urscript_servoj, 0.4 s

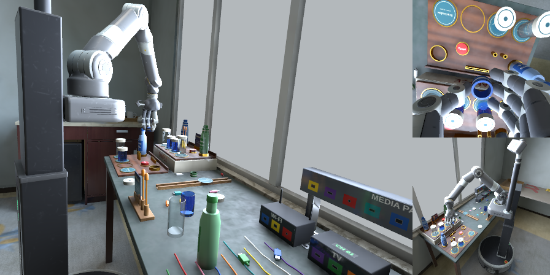R joints -33 40 7 97 -17 48 -55, 508 369 233, 0 3 -100, 10 99 3, 34, tips 0 -28 176, 30 23 177, 0 29 179, -30 24 177. Torso joints 878. Base. Camera -201 -937 421, 66 73 -15, 75 -66 8
servoj([-0.5804, 0.7050, 0.1267, 1.7010, -0.3028, 0.8356, -0.9538])
rq_move(198)
set_thumb([0.000, -0.028, 0.176])
set_index([0.030, 0.023, 0.177])
set_middle([0.000, 0.029, 0.179])
set_ring([-0.030, 0.024, 0.177])
set_torso([0.878])
set_base([0.000, 0.000, 0.0000])

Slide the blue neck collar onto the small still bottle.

servoj([-0.6937, 0.8394, 0.1305, 1.3963, -0.3668, 1.0268, -0.9334])
rq_move(223)
set_thumb([0.000, -0.024, 0.175])
set_middle([0.000, 0.021, 0.177])
set_base([0.000, 0.000, -0.0003])
